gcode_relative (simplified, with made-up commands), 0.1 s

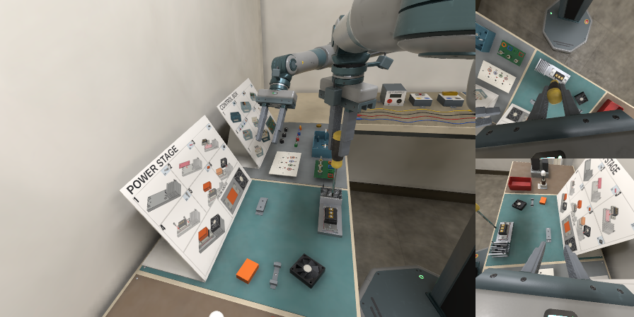R 612 -248 183, 32 56 -77, 87 -50 0, 48. L 450 -54 237, 0 0 -100, -34 94 0, 29. Camera 679 486 556, 5 -86 -51, -99 1 -10

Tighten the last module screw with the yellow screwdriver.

T2 G91 G1 X1.6 Y4.3 Z1.4 A0.0 B0.0 C11.3 S18.0
